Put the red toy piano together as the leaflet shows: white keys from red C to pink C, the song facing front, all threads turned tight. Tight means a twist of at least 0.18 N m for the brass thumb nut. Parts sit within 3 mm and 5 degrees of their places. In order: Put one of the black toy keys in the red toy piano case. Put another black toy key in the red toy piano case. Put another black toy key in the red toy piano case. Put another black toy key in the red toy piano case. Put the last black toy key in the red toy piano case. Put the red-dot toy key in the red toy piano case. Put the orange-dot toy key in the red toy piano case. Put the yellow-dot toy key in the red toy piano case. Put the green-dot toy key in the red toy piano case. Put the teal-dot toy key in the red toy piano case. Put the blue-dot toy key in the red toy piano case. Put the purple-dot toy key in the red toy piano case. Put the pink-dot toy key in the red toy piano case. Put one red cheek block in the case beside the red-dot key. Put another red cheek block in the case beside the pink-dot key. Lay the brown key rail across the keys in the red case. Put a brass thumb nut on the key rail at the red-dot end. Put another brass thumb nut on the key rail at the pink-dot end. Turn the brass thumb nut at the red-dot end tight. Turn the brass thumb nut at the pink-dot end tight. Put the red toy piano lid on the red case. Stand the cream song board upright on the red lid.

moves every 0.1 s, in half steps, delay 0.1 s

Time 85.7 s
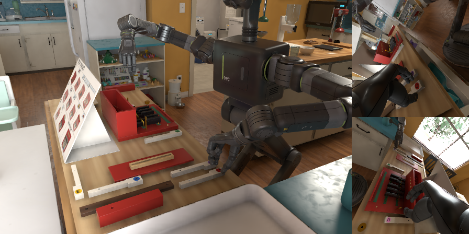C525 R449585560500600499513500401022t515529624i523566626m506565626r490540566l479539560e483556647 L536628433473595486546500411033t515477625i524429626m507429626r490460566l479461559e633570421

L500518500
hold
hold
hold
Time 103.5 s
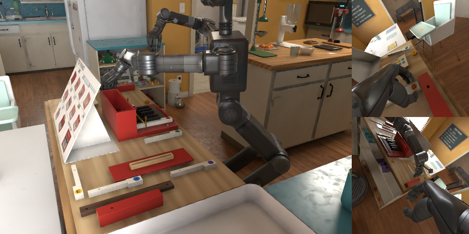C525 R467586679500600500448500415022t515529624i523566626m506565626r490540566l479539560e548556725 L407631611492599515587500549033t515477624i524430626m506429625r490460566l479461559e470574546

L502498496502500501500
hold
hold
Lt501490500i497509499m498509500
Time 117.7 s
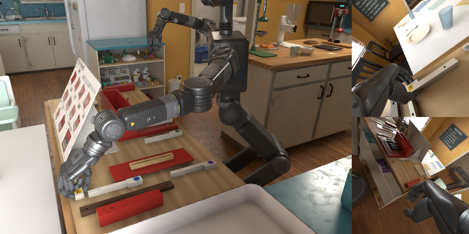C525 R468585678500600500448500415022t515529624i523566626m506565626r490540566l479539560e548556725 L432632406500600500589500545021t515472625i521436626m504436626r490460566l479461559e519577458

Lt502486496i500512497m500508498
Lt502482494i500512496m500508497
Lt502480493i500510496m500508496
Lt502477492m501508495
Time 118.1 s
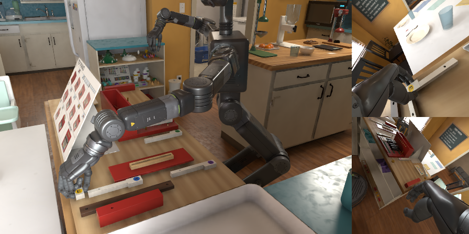C525 R468585678500600500448500415022t515529624i523566626m506565626r490540566l479539560e548556725 L432632406500600500589500545019t516472625i521438626m503438626r490460566l479461559e519577458

hold
hold
hold
L499472502
L498446504500498500500
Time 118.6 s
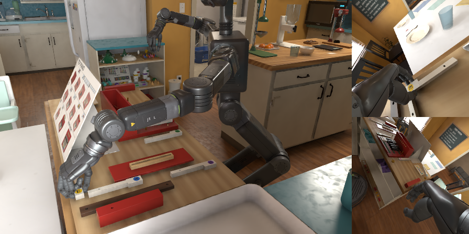C525 R468585678500600500448500415022t515529624i523566626m506565626r490540566l479539560e548556725 L432632406500600500589500545019t516470625i522437626m504437625r490460566l479461559e519577458

L493414510500496500500
L490396517500494500500
L482388529500494500500
L479390539500494500500
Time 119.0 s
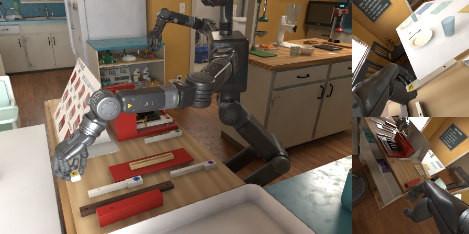C525 R468585678500600500448500415022t515529624i523566626m506565626r490540566l479539560e548556725 L430615408500600500588500548019t516470625i522437626m504437625r490460566l479461559e519572458

L475398552500492500500
L475402563500492500500
L474410574500492500500e486470507
L477418582500492500500
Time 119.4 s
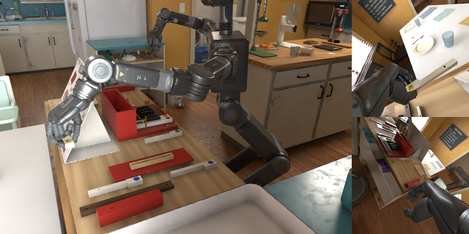C525 R468585678500600500448500415022t515529624i523566626m506565626r490540566l479539560e548556725 L425595419499600500585501552019t516470625i522437626m504437625r490460566l479461559e517567459

L483426589500492500500
L486430595501492498500
L491436600501492498500
L494440601500492500500
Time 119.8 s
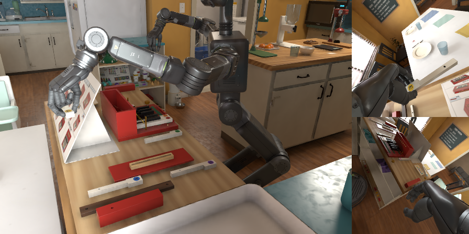C525 R468585678500600500448500415022t515529624i523566626m506565626r490540566l479539560e548556725 L421580437500600500582500557019t516470625i522437626m504437625r490460566l479461559e514562460

L500444604500492500500
L505448606500492500500
L509454608501492498500e479480517
L513458608501492498500e481474517
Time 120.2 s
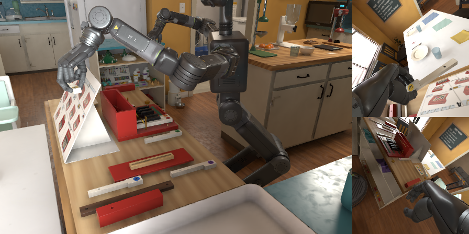C525 R468585679500600500448500415022t515529624i523566626m506565626r490540566l479539560e548556725 L422569458499600499578501562019t516470625i522437626m504437625r490460566l479461559e510559463

L517462610501494498500e475476519
L521466610500494500500
L525470611502494501500
L528478610503492499500
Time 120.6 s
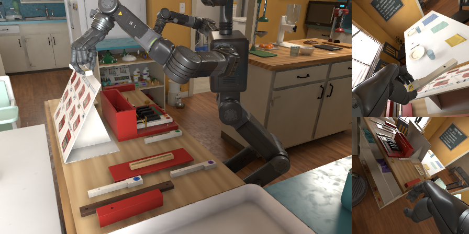C525 R468585679500600500448500415022t515529624i523566626m506565626r490540566l479539560e548556725 L425562480499600499575501566019t516470625i522437626m504437625r490460566l479461559e506555466

L531484612501492498500e476468527
L534492611501494498500e483452527
L538508606501494498500e493446523
L538524602501492498500e493452523
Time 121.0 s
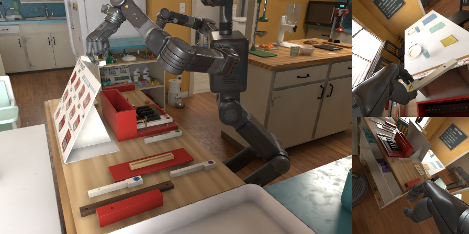C525 R467586679500600500448500415022t515529624i523566626m506565626r490540566l479539560e548556725 L431560503499600499572501570019t516470625i522437626m504437625r490460566l479461559e501549472

L536552588e499462517
L530570567502494501500e502474510
L520574538e505486503
L510562516e507490499
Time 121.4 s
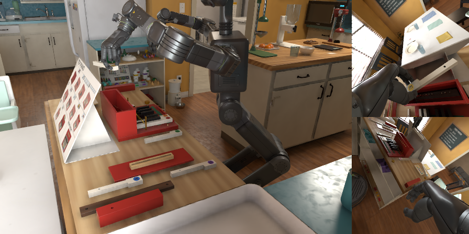C525 R468586679500600500448500415022t515529624i523566626m506565626r490540566l479539560e548556725 L438571520499600499569501573019t516470625i522437626m504437625r490460566l479461559e500541475

L504536502
L501512498
hold
hold
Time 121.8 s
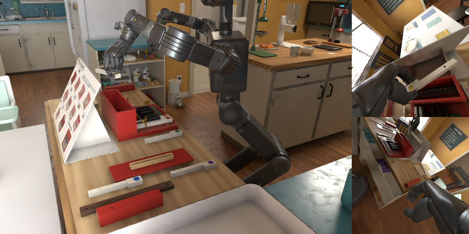C525 R468586679500600500448500415022t515529624i523566626m506565626r490540566l479539560e548556725 L438578521499600500568500573019t516470625i522437626m504437625r490460566l479461559e501540475

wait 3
L502500496
hold
hold
L501498498
hold
hold
B500498503
B501493511
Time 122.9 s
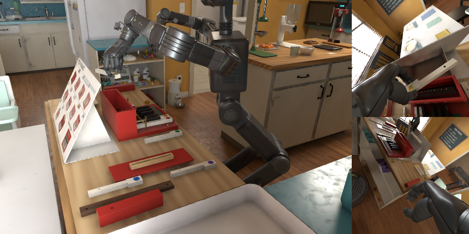C525 R468586679500600500448500415022t515529624i523566626m506565626r490540566l479539560e548556725 L438578521500600500568500573019t516470625i522437626m504437625r490460566l479461559e501540475

B503484522
B504475533
B506467544
B507461553
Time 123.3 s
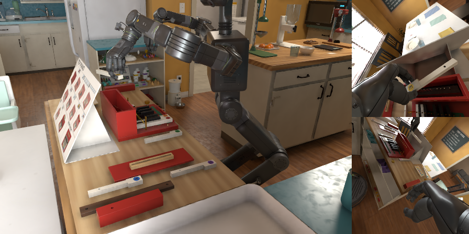C525 R462585678499600500453500412022t515529624i523566626m506565626r490540566l479539560e539556730 L442578518499600500564500577019t516470625i522437626m504437625r490460566l479461559e508540477

B509456562
B510451569
B511448573
B512444577
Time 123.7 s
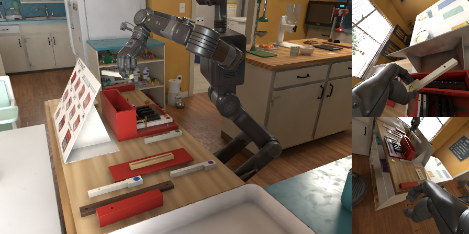C525 R444585678500600500470499405022t515529624i523566626m506565626r490540566l479539560e511556743 L454578518499600500549500587019t516470625i522437626m504437625r490460566l479461559e525540488

B513443579
B513443579
B512446576
B511449572
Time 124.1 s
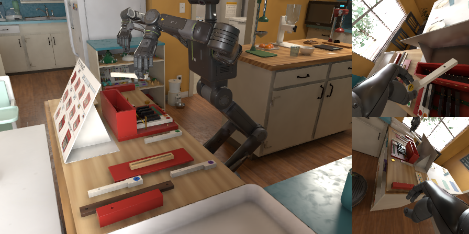C525 R421586673500600499493499400022t515529624i523566626m506565626r490540566l479539560e471556751 L468578519499600500527500596019t516470625i522437626m504437625r490460566l479461559e545540507

B510452568
B509457560
B507463551
B505470542
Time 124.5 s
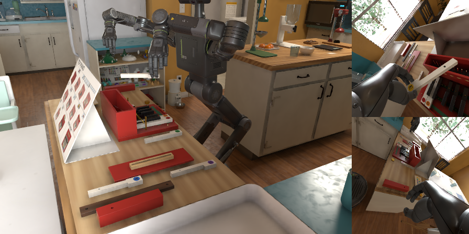C525 R403586663500600499513499401022t515529624i523566626m506565626r490540566l479539560e436556750 L480578522500600500507500600019t516470625i522437626m504437625r490460566l479461559e558540526

B504477532
B503485520
B501494508
hold
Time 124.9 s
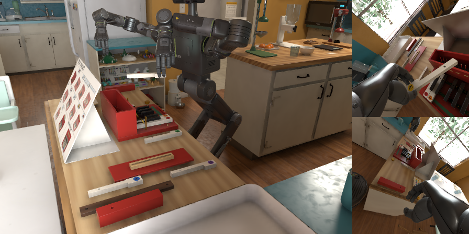C525 R394586658500600499523499403022t515529624i523566626m506565626r490540566l479539560e419556747 L485578525500600500497500600019t516470625i522437626m504437625r490460566l479461559e563540536

hold
hold
hold
hold
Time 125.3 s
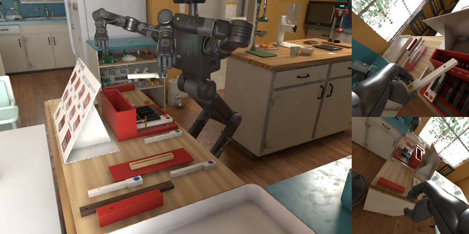C525 R395585657500600500523500403022t515529624i523566626m506565626r490540566l479539560e419556747 L486578524500600500497500600019t516470625i522437626m504437625r490460566l479461559e563540537

hold
hold
hold
R497498491500512500500t500495500i500504500m500505500 L510508503500498500500
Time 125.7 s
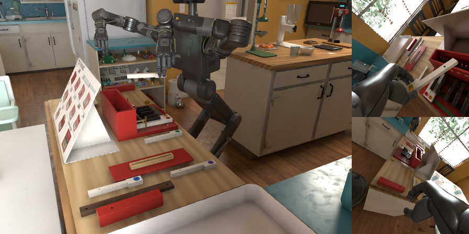C525 R394586657500600499523499403022t515529624i523566626m506565626r490540566l479539560e419556747 L486578525500600500497500600019t516470625i522437626m504437625r490460566l479461559e563540537

R490502478501528497500t500494500i500505500m500506500 L515524507499494498500
R478520457501544496500 L517554513501486496500
R467542439500552494500 L516580514502478493500e486506497
R458558426500558494500 L509598514504472492500e469506496
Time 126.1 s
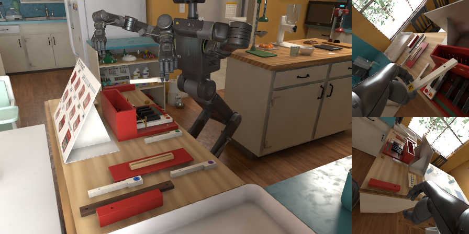C525 R391588652502600500502500400032t515523624i523570626m506571626r490540566l479539560e418555746 L488585527502600500490500600019t516470625i522437626m504437625r490460566l479461559e563542536

R454566419498562494500e468486448 L501600515503470490500e453498500
R452566413499562496500e464490435 L488598515503466490500e430502500
R451564411496560495500e463486422 L479586512503464490500e420508501
R448558410496560495500e462486407 L477566508504470492500
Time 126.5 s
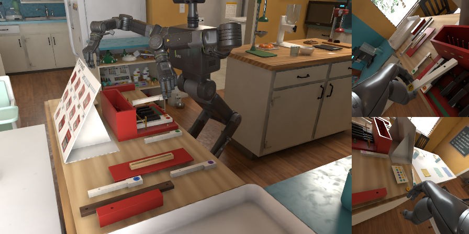C525 R382601635506600498461501408033t515523624i523571626m506571626r490540566l479539560e412552735 L488606530508600503469500595019t516470625i522437626m504437625r490460566l479461559e554542536

R448556410495560498500e465496402 L484544504502480495500
R448550408495560498500e469496390 L494520500501490497500
R448544408495562498500 L501506502
R448540408495562498500
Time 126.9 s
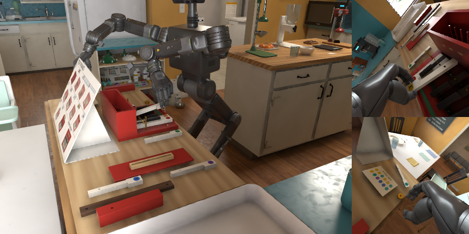C525 R371613617508599492427501431033t515523624i523571626m506571626r490540566l479539560e405549716 L484614530511599505457500590019t516470625i522437626m504437625r490460566l479461559e543545536

R448536410493564498500
R450530416494562500500e499514373
R454526425494560500500e508516376
R464522443496550501500e513518402
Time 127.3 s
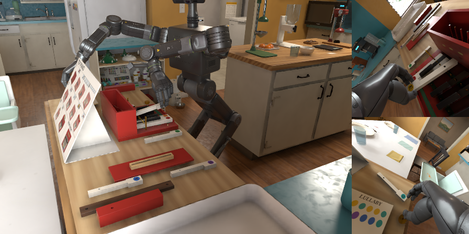C525 R360620599506599486405501468033t515523624i523571626m506571626r490540566l479539560e403551691 L485614530511599505457500590019t516470625i522437626m504437625r490460566l479461559e543545536

R478518463496536501500e511516426
R489510483498520501500e507514461
Re503508484
hold
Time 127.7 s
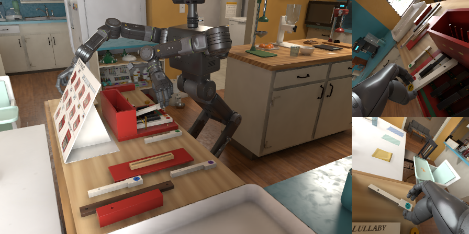C525 R356624592502599483401501489033t515523624i523571626m506571626r490540566l479539560e405554676 L485614530511599506457500590019t516470625i522437626m504437625r490460566l479461559e543546536

hold
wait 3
R501498502
L499496504
hold
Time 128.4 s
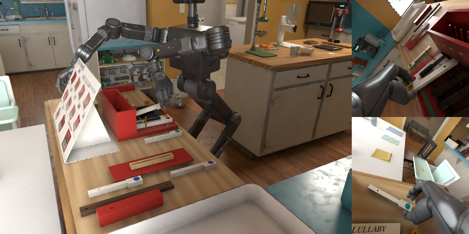C525 R356624592502599483401500489033t515523624i523571626m506571626r490540566l479539560e405554675 L485614530511599506457500590019t516470625i522437626m504437625r490460566l479461559e543545536

R501496502 L501498502
hold
hold
L503500503498500501500
L504500505496500501500
